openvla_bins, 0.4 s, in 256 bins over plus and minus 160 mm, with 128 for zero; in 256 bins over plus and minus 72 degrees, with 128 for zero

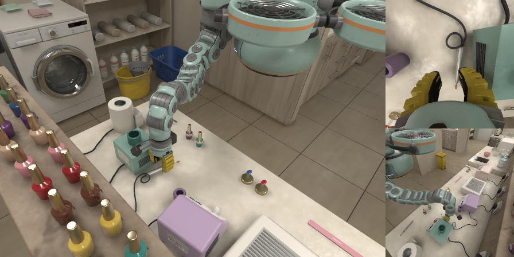R -106 116 870, -4 76 65, -71 -48 52, 35. Camera 732, 5 -76 -65

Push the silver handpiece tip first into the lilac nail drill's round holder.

134 127 140 129 128 128 145
